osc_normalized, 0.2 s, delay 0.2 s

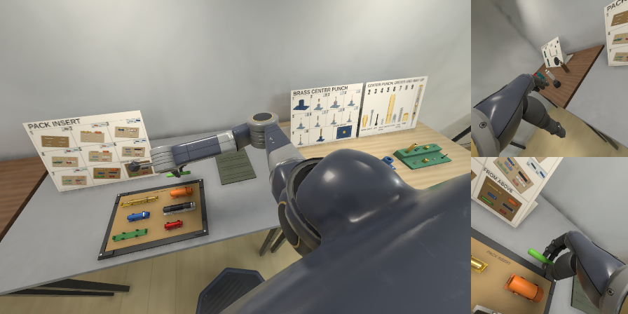R 553 -120 85, 0 1 -100, 90 -44 0, 8, tips 15 34 124, 24 58 125, 6 57 125, -10 43 57, -21 42 52. L 484 426 254, 33 18 -93, -82 -43 -37, 96, tips 15 12 123, 21 -106 124, 4 -106 125, -13 -107 122, -28 -104 102. Base. Head -40 48. Camera 95 -50 625, 51 -43 -74, -64 -77 0

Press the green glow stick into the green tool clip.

[-0.094, 0.271, 0.003, 0.000, 0.000, 0.000, 1.00, 0.000, 0.000, 0.000, 0.000, 0.000, 0.000, 0.000, 0.000, 0.000, 0.000, 0.000, 0.000, 0.000, 0.000, 0.000, 0.000, 0.002, -0.001, 0.000, 0.000, 0.000, -1.00, 0.000, 0.000, 0.000, 0.000, 0.000, 0.000, 0.000, 0.000, 0.000, 0.000, 0.000, 0.000, 0.000, 0.000, 0.000, 0.000, 0.000, 0.000, 0.000, 0.000]
